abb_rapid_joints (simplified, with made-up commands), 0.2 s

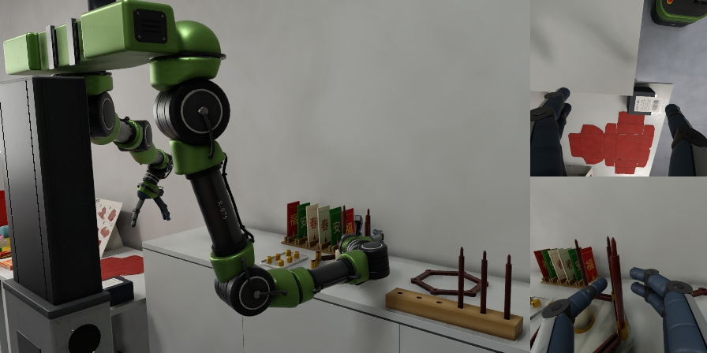R joints 17 9 86 88 -77 6, 691 -204 130, 94 34 -1, 34 -94 0, 31, tips 0 -24 145, 12 24 147, -12 24 147. L joints 42 73 3 154 106 138, 530 683 85, 0 0 -100, -100 0 0, 126, tips 0 75 145, 12 -74 147, -12 -74 147. Torso joints 761. Base. Camera -490 -996 509, 70 70 -14, 71 -71 -3
T_ROB_R: MoveAbsJ [16.8,9.0,86.4,88.4,-76.9,5.5], v10, fine, tool0;
T_ROB_R: g_MoveTo 31.2;
T_ROB_R: Set_thumb [0.0,-24.4,145.0];
T_ROB_R: Set_index [11.5,23.7,146.7];
T_ROB_R: Set_middle [-11.5,24.2,146.8];
T_ROB_L: MoveAbsJ [41.7,72.9,3.4,153.5,106.5,137.6], v10, fine, tool0;
T_ROB_L: g_MoveTo 126.1;
T_ROB_L: Set_thumb [0.0,75.2,145.4];
T_ROB_L: Set_index [11.5,-74.1,146.5];
T_ROB_L: Set_middle [-11.5,-74.1,146.5];
Set_torso [761.1];
Set_base [0.0,0.0,0.0];

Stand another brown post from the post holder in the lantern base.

T_ROB_R: MoveAbsJ [19.8,5.6,92.2,89.5,-78.8,7.5], v150, fine, tool0;
T_ROB_R: g_MoveTo 31.6;
T_ROB_R: Set_thumb [0.0,-25.2,144.9];
T_ROB_R: Set_index [11.5,23.5,146.6];
T_ROB_R: Set_middle [-11.5,24.3,146.7];
T_ROB_L: MoveAbsJ [41.8,73.0,3.0,153.6,106.3,137.7], v10, fine, tool0;
